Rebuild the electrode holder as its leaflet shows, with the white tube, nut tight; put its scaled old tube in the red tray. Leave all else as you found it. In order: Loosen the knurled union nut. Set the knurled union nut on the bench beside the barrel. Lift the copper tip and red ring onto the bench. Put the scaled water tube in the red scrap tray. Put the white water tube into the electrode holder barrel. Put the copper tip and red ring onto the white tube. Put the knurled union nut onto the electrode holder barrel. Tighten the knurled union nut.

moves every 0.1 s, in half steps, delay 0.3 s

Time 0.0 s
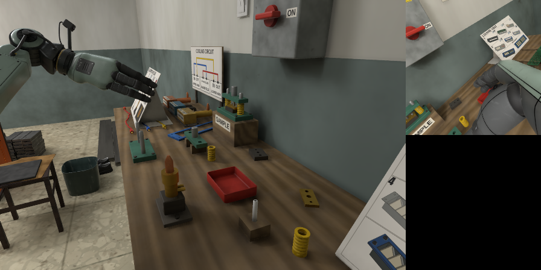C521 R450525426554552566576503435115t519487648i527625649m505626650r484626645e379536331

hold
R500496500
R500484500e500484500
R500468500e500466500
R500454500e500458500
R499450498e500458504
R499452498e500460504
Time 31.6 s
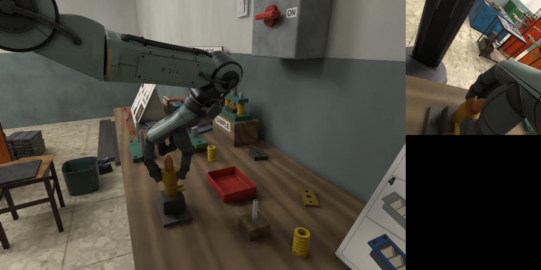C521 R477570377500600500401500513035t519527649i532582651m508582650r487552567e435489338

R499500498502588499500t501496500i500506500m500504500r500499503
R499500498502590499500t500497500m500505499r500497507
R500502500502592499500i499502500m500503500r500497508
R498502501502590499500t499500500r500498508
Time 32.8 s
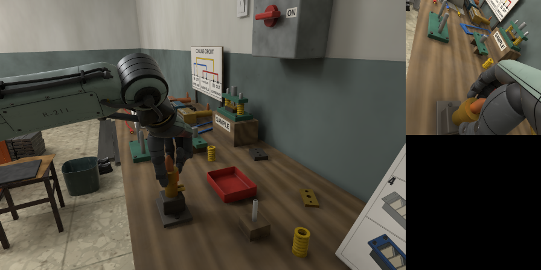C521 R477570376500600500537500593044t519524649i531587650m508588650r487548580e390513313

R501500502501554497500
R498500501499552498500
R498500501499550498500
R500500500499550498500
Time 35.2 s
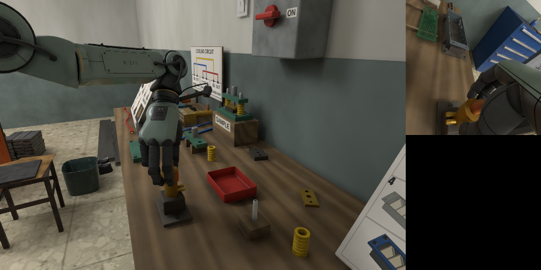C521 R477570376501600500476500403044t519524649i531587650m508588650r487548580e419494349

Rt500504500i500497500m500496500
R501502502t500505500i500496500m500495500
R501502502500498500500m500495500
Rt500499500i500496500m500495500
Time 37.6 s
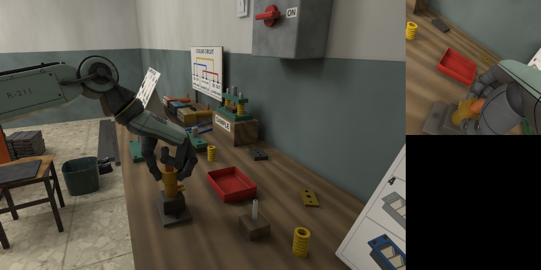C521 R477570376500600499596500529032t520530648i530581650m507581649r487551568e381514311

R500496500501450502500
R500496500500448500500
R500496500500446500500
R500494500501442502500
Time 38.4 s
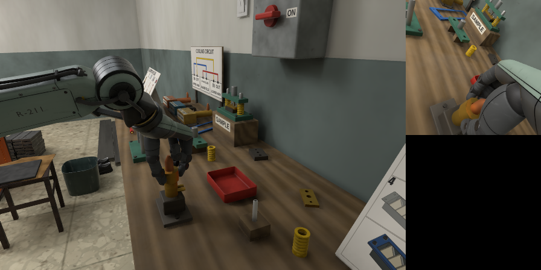C521 R477570376501600500544500590032t519530648i530581650m507581650r487551567e390513313

R500494500499418503500
R500494500499414503500
R500494500498410501500
R500492500498410501500
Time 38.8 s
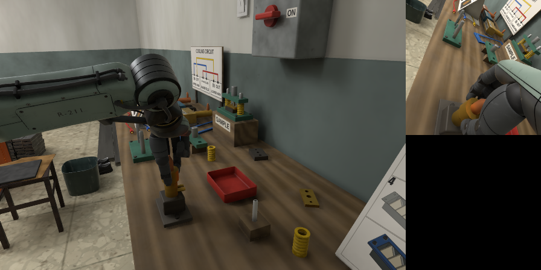C521 R477570376501600500490500600032t519530648i530581650m507581650r487551567e406509318

R500492500498408501500
R500492500500408500500
R500492500498410501500
R498492501497410499500
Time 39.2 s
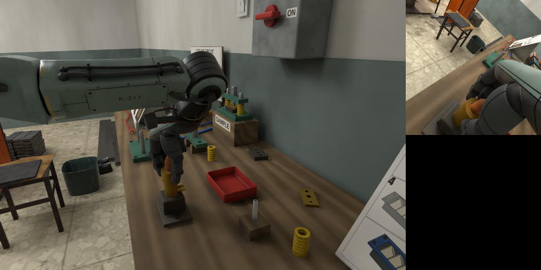C521 R477570376500600501429500571032t519530648i530581650m507580650r487551567e425499327

R498494501497412499500
R500498500497426499500
R500494500497460499500
R499494498
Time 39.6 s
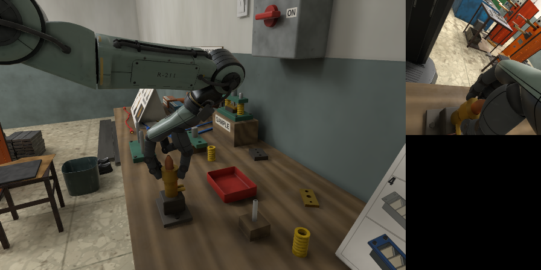C521 R477569376500600502400500509032t518530648i531581650m507581650r487551567e436487340

R498492497t501526492i499487496m501485494
R499492498t500518496i499491498m501489496
hold
hold
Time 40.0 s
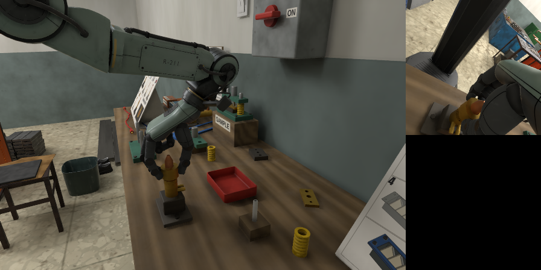C521 R477568377499600501401500483032t518530648i531581650m507581650r487551567e437485343

R500500500t501520495
hold
R499498498500502500500
R499496498500508500500t502518496i498493498m500490496
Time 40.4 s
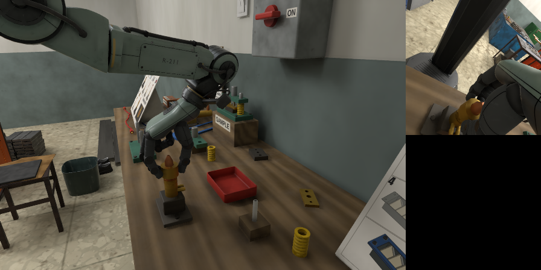C521 R477567377500600501401500483033t517528648i531580650m508580650r487551567e437485344

R500494500500516500500
R500490500500526500500
R500486500500532500500i499493498
R499486498500534500500t502520495i499492498m499489496
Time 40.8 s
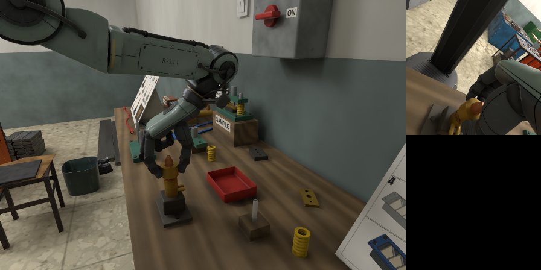C521 R477567376500600501401500488033t518529648i531580650m508580649r487551567e436486342

R499484498500534500500t502523495i499491498m499488496
R499486498500532500500t502525493i498489497m499487495
R500486500500530500500m500487495
R500486500501530502500
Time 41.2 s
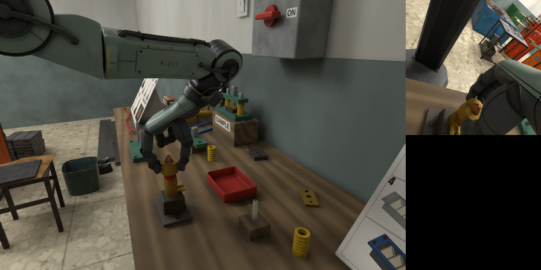C521 R477564376500600500401500512033t518529648i531580650m508580649r487551567e433490337

R502482499503530501500
R500482500500528500500
R500480500500528500500
R499480498500528500500
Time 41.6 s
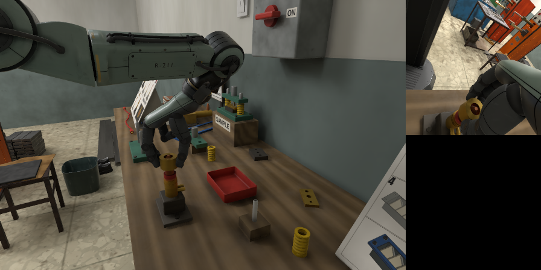C521 R477561376500600500406500535032t518529648i530581650m508580649r487551567e430494332

R500478500500526500500
R500474500500526500500
R500470500500526500500
R499470498500526500500
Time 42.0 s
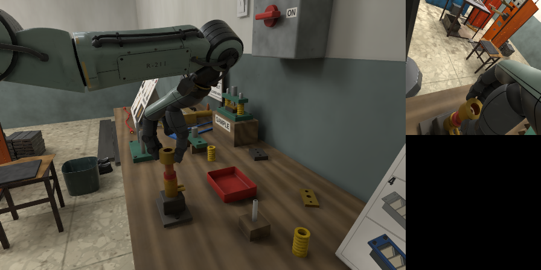C521 R477556376500600500416500555032t518529648i530581650m508580649r487551567e426498329

R505474493502528499500
R517484477503530501500
R527498462501532502500
R534514455500536500500
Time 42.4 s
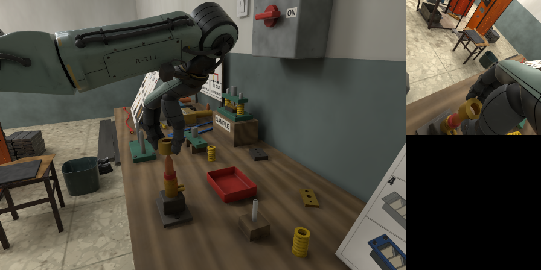C521 R477550376501600500429500571032t518529648i530581650m508580649r487551567e422501325

R533532456500536500500
R528552461500536500500
R525564467499536498500t503524494
R523570468499536498500
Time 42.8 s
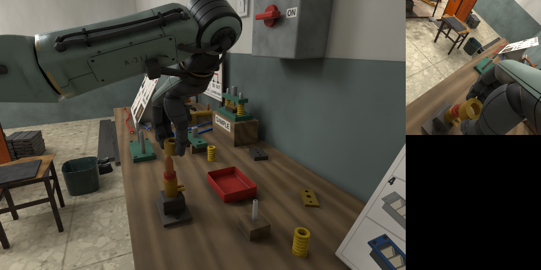C521 R483551368500600501450499587032t518529648i530581650m508580649r487551567e420503319

R525568467499536498500
R526570465499536498500
R524570466499536498500
R523572468501536497500
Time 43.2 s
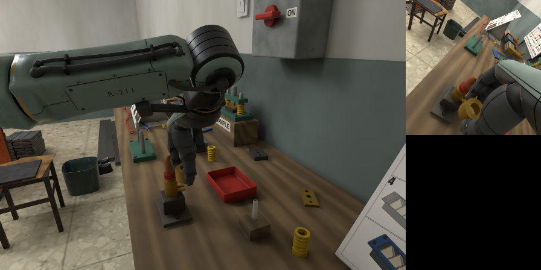C521 R489565360500600500476500597032t519529649i530581650m508580649r487551567e417505314

R519570473501532497500
R512568484499528498500
R503558494498520497500
R499542498498510497500
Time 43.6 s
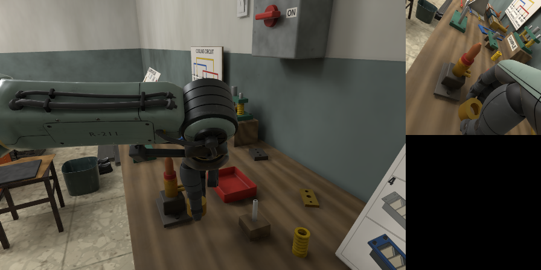C521 R494581353499600501503499600032t519529649i530581650m508580649r487551567e415506311

R498524501499504498500
R501510502
hold
hold
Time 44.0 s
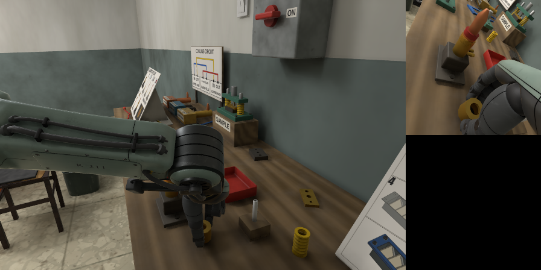C521 R495592352500600500516500599032t519529649i530581650m508580649r487551567e415506311

hold
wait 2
R499502503
hold
hold
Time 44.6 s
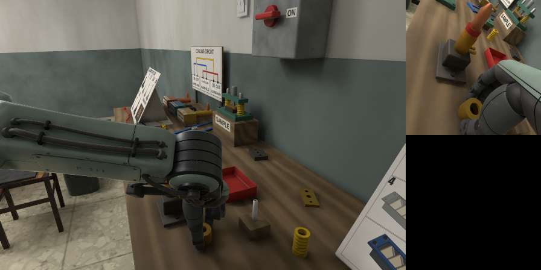C521 R495593352500600500516500599032t520529649i530581650m508580649r487551567e415506311

R500502500t501521495i499491498m500489496
R500502500502498499500t500509498i500496499m500495498
Rt500499500i500501500m500501500
R500502500500502500500
R500496500500506500500t500499500
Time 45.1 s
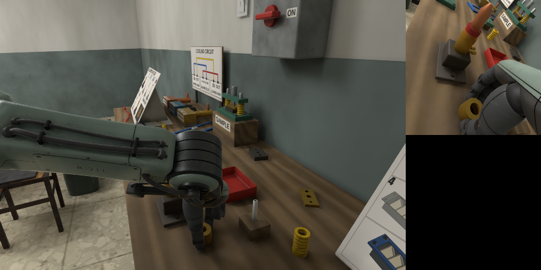C521 R495593352501600500516500599033t519529649i531581650m508580649r487551567e415506311

R500488500500510500500i500501500m500501500
R500478500500516500500t500498500i500502500m500502500
R500470500500522500500t500495500i500507500m500507500r500499502
R498466501500528500500t500491500i500510500m500510500r500499506
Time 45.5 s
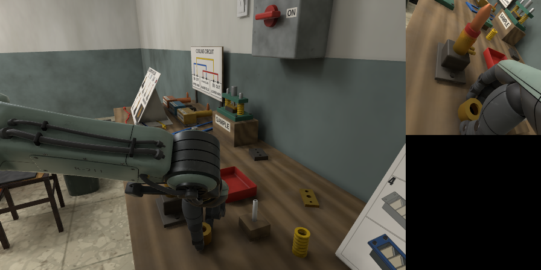C521 R495592352501600500520500598037t519526649i531583650m508582649r487551567e413507311

R500464500500530500500t500493500m500509500r500498509
R500468500500526500500t500497500r500498508
R500472500500522500500i500501500r500499506
R500478500500518500500
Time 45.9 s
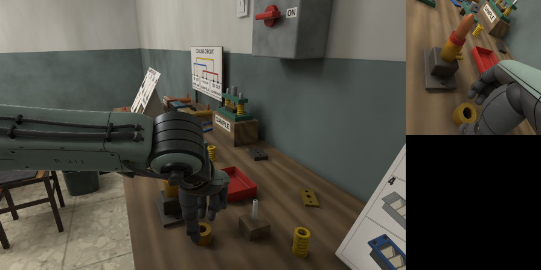C521 R495585352501600500539500592054t519519649i531592650m508591650r487550573e404510310

R500486500500512500500r500500502
R500494500
hold
R500500500500500500500
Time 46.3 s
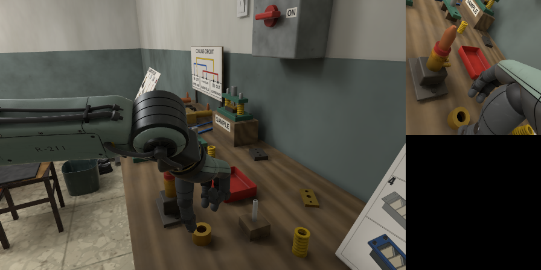C521 R495580352501600500551500586055t519519649i531593650m508593650r487549579e399511310

hold
R500500500
Rt500497501i499505501m500495498
Rt500487502i496515502m499476485
Rt500477501i494523501m499462462
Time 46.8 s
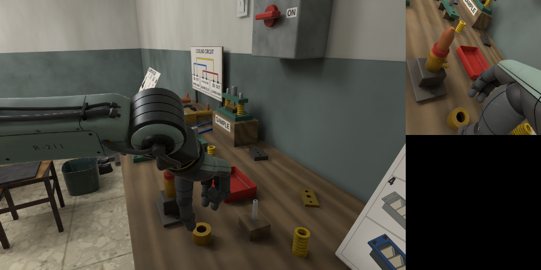C521 R495580352501600500552500586055t519519649i531593650m508593650r487549579e399511310

Rt500473498i493525498m500468451
Ri493517497m501483462
Ri495508497m501498480
Rm500499490
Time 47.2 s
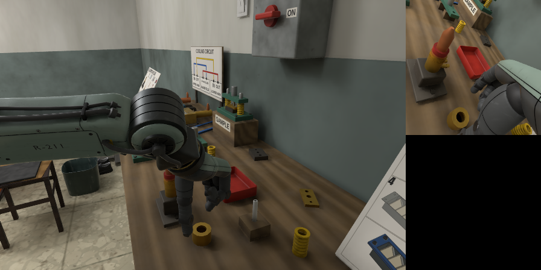C521 R495580352501600500552500586071t519497650i525617651m507556613r487549579e399511310

Rm500500494
hold
Rt500505501i499492502
R497494502504504502500t500509501i499489502
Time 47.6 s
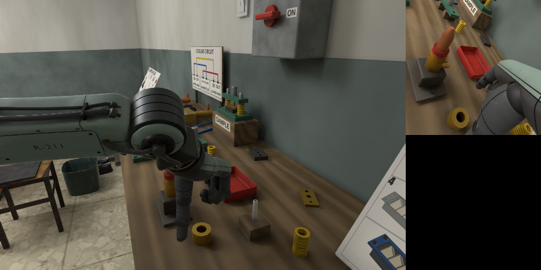C521 R495580352501600500552500586082t519488648i520625648m508553591r487549579e399511310

R491486505507510505500t500511501i499487502
R488476507514516508500t500511500i500488500
R485468511518520511500t500510500i500490500
R482464513520522511500t500510500i500491500
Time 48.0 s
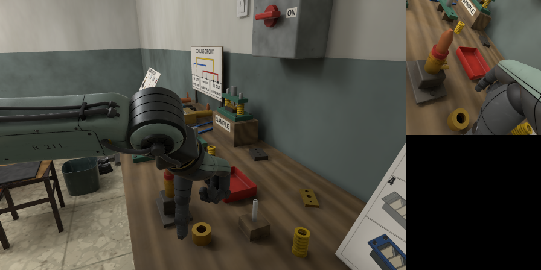C521 R494578353499600502555499584068t519496649i519614650m508553590r487549579e398512310

R480464514521524513500t500511500i500491500
R479464512521524513500t500511500i500490500
R477464513521524513500t500510500i500490500
R478464515522524515500t500509500i500495500
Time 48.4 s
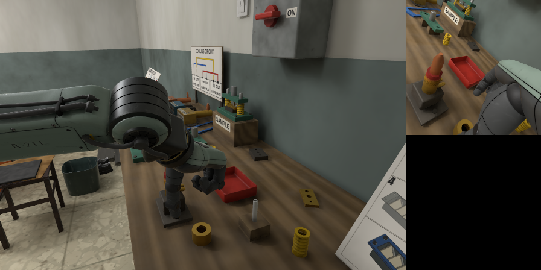C521 R490570356492598518568492572049t519509649i519602650m508553590r487549579e393513309

R480464514522524515500t500508500i500495500
R479464512520524514500t500503500i500495500
R479466512520524514500t500503500
R478468515522524515500t500502499i500495499
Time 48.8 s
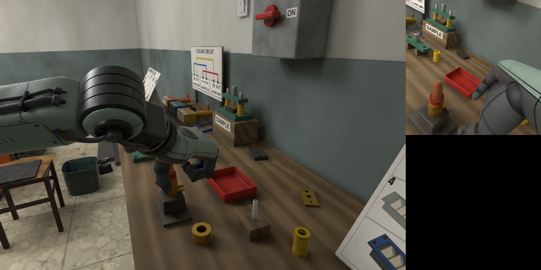C521 R485562360487592536582489557033t519521649i519593650m508552589r487549579e386514308

R481474515522524515500t501509498i501490498m500500497r500500498
R484488516521524516500t500501500i500500499m500500501r500500501
R488502519520524514500i499503501m500500501r500500501
R490516519520522514500i499505501
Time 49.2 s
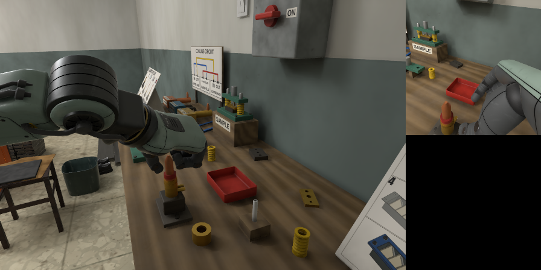C521 R481555363486584553592492539025t519525648i520586649m508552589r487549579e378514307

R492526518517520513500
R495524515512516509500
R496516509508510507500
R498508504505506504500
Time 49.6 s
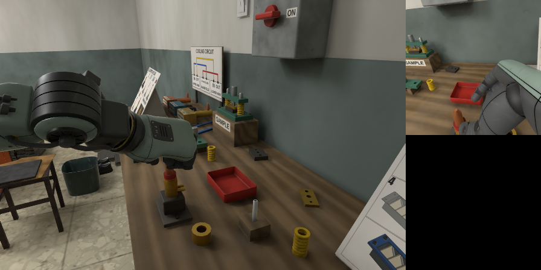C521 R479557368487574566598498522027t519524649i519589650m508552590r487549580e373514306

hold
hold
R498508513t500503500i500498500
R497516523499500498500t500506500i500495500
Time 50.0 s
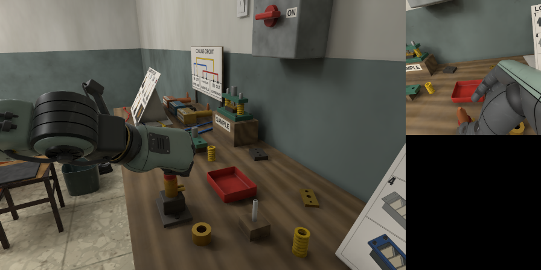C521 R478559370488570570599500516027t519524649i519589650m508552590r487549580e371514306

R496520525t500506500
R497518520t500505500i500495500
R499510510t500504500i500495500
R499504503t500504500i500495500
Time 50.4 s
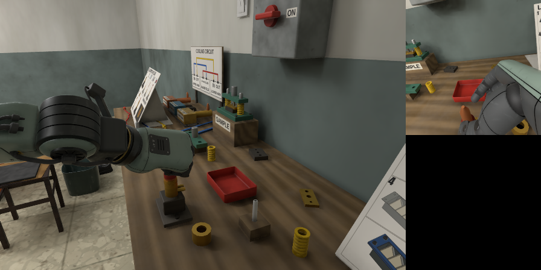C521 R478562373489571570599500516021t519529649i520585650m508552590r487549580e372514306

Rt500504500i501494500
Rt500504500i501494500
Rt500504500i501494500
Rt500504500i500495500
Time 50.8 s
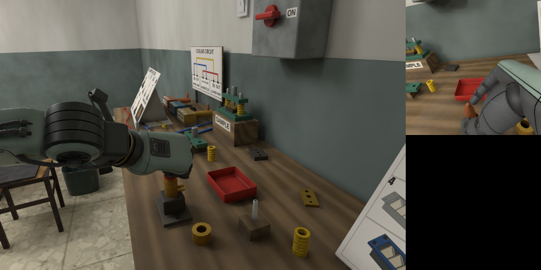C521 R478563375489571570599500516013t519533649i520580650m508552590r487549580e372514306

Rt500505500i500495500
Rt500500499i500495500
Rt500502499i500498499
Rt500506498i501494498m500500499r500500499
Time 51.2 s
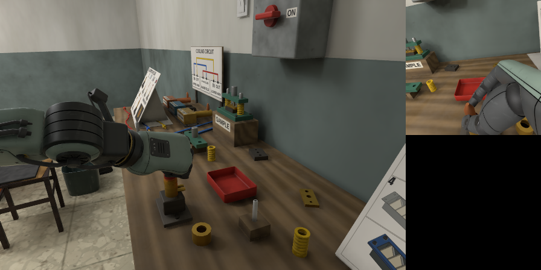C521 R477563375489571570599500516007t519537649i521574650m508552590r487549580e372514306

Rt501513497i502490497m500500496r500500496
Rt501515496i502488496
Rm500500496r500500496
Ri502487496m500500496r500500497
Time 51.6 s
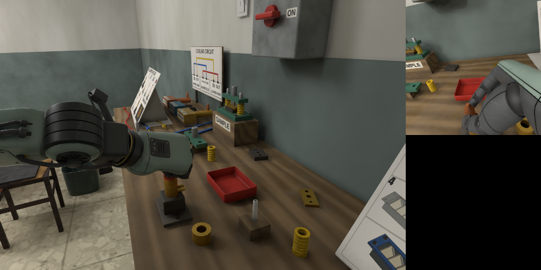C521 R477563375489571570599500516005t519538648i521572650m508553588r487549579e372514306

Rt502513497m500500496r500500497
Rm500500496r500500497
R500498500m500500496r500501497
hold
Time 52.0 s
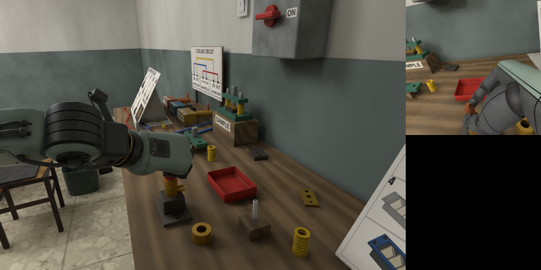C521 R477563375489571570599500516004t519539648i522572650m508553583r487549574e372514306

R500498500m500500497r500501497
Rm500500497r500501497
hold
Rm500501498r500501498
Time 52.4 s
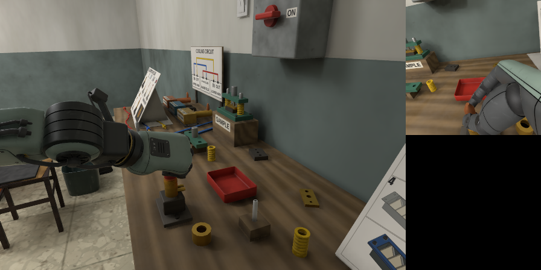C521 R477563375489571570599500516004t519539649i522572650m508553579r487550571e372514306

R500490500
R500472500
R500458500
R499448498
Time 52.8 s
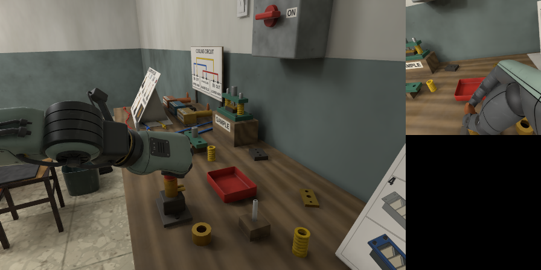C521 R477562375489571570599500516005t519539649i522572650m508554576r487551568e372514306

R499442498
R500442500
R498452505499500503500
R492466514496504509500
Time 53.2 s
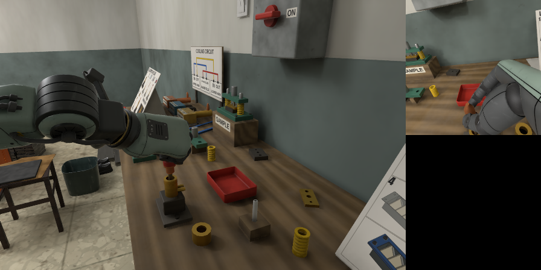C521 R477552375489571570599500516005t519539649i522572650m508554576r487551567e371514305

R483494523491512517500t503512497r500501500
R478530531487518521500
R476550534484522521500
R476554534483526519500
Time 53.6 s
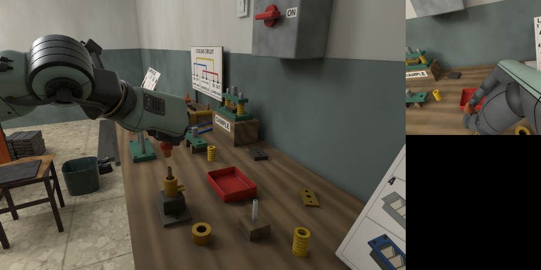C521 R475545377487573567599507511005t519539649i522572650m508554576r487551567e372514305

R478548533485528513500
R478542531486530508500
R479534532488532502500
R480522534491534496500
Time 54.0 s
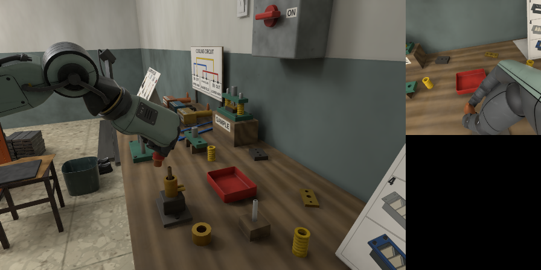C521 R470557385489579561597521490005t520539649i522572650m508554576r487552567e373514305

R483508535497532486500
R482498538501530481500
R481486539506526478500
R480474541511522475500
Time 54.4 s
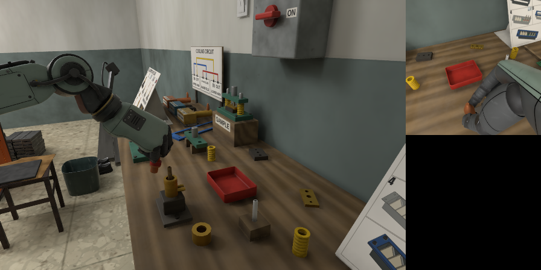C521 R467562392507583556592516465005t520539649i522572650m508554576r487552567e374514305

R481482539514516476500
R484506532511512480500
R489530520509508488500
R493548508506502494500
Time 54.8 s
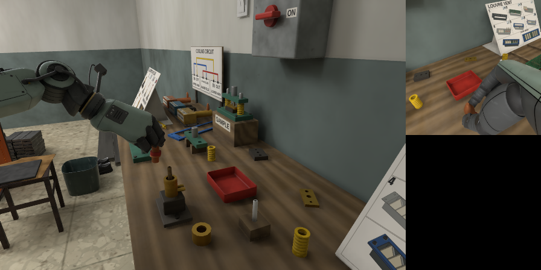C521 R464558401531575558587503450005t520539649i522572650m508554576r487552567e375514306

R498558501
R499560498
R501558497
R500558500
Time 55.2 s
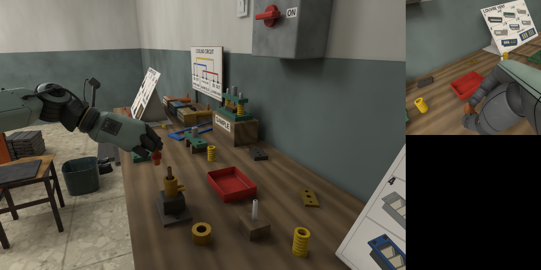C521 R462568404538571560585499448005t520539649i522572650m508554576r487552567e375514307

R500548500t503513496i501488496
R499532498
R499516498
hold
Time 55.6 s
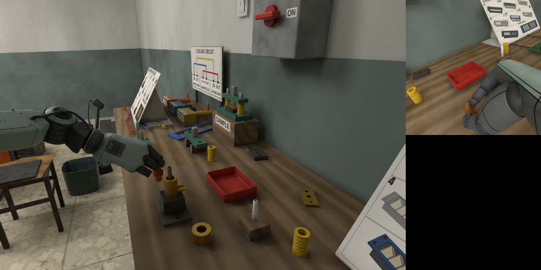C521 R462580404537570560585499448005t520539649i521572650m508554576r487552567e377514310

hold
hold
hold
R500500500t501506498i501494498
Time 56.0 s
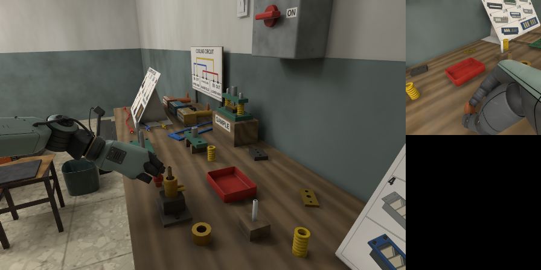C521 R462582404537571560585499448005t520539649i521572650m508554576r487552567e377514311

Rt500500501i500499500
Rt500499500i500501500
R499498498
R498484497t500500499i500501499
R498466497t501499500i500501500
R496452493t500495500i499505500m500500501r500500501
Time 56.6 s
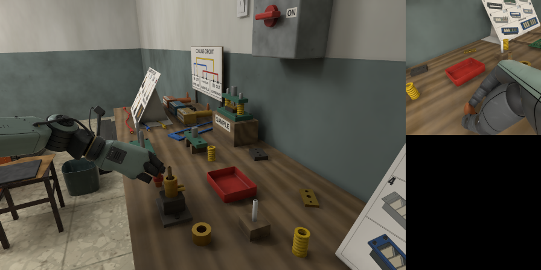C521 R462582404537571560585499448007t520537649i521573651m508554576r487552567e377514311

R498446485498502501500t500492500i499509500m500501504r500498505
R506446462500508500500t500492500i499509500m500500506r500499506
R514448439500512500500t500496500m500499509r500499506
R519452425500516500500r500499506
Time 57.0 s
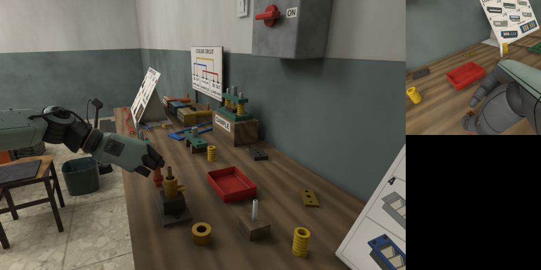C521 R462574403537571560585500448012t520534649i521576650m508554577r487552568e375514307

R523454418502518499500m500501504r500498505
R523456415500520500500m500500503r500498505
R523464418499520498500
R524494438499516498500m500499503
